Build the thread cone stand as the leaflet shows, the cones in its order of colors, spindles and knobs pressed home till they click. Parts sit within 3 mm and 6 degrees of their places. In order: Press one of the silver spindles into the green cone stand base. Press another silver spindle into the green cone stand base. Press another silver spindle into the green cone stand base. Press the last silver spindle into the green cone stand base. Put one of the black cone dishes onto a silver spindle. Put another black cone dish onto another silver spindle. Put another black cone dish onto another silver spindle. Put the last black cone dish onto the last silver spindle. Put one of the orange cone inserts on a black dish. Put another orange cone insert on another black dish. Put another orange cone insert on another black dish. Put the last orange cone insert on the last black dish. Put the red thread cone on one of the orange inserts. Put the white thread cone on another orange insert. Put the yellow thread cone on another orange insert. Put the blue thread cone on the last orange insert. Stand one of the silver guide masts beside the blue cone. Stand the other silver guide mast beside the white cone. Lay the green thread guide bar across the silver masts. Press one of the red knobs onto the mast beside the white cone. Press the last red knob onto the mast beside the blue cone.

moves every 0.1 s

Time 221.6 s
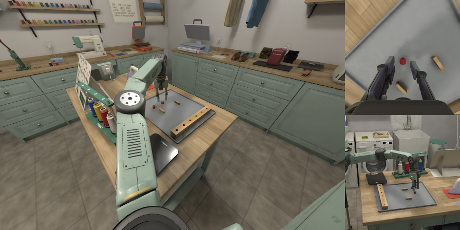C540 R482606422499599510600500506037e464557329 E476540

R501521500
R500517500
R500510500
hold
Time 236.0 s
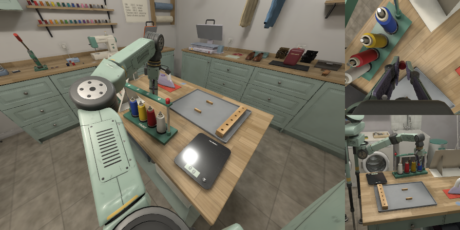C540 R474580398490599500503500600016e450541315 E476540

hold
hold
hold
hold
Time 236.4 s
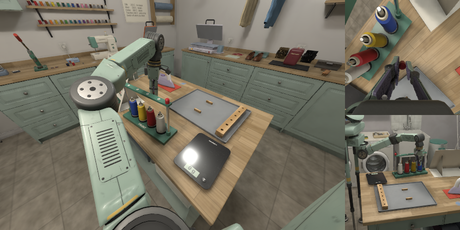C540 R474580398490599500503500600016e449541315 E476540

hold
R492488498500507500500
R483475496500515500500
R474461494500523500500
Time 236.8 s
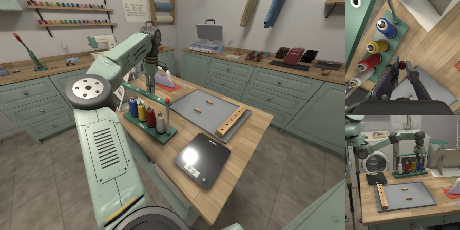C540 R470576397490599501513500599016e449539314 E476540

R468455493500529500500
R464453493500533500500
R461456494500535500500
R460465496500536501500
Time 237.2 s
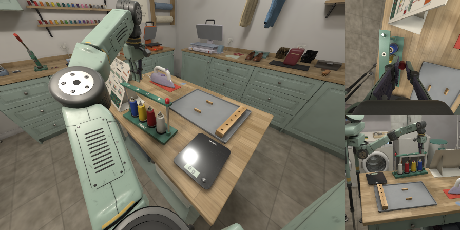C540 R454555394493600507560499580016e448534310 E476540

R460475498500536501500
R460487499500536501500
R462497500500535501500
R471509501500527501500
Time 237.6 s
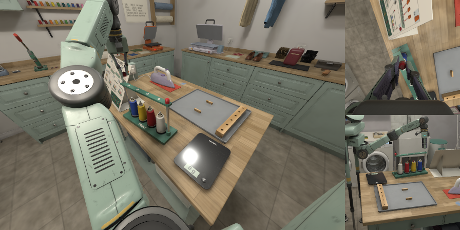C540 R438550394496599509591499541016e449533310 E476540

R482517501500517501500
R492514501500508501500
hold
hold
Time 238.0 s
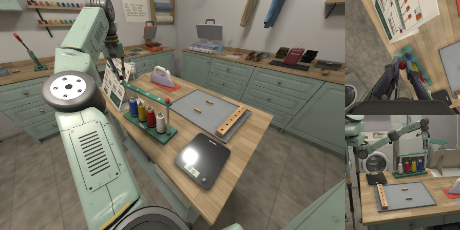C540 R435555394497599510595500531016e444536308 E476540

hold
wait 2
R501500500
hold
hold
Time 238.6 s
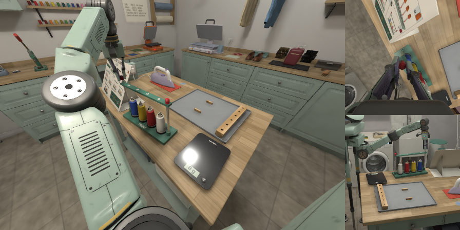C540 R435555394496599510595500531016e444535308 E476540

hold
R500502501
R500504501
R500506501
R500507500
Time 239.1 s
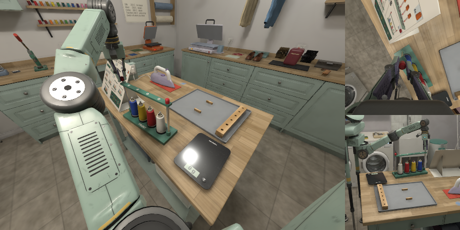C540 R435556395496599510595500531016e444536308 E476540

R500505500
hold
hold
R500502500
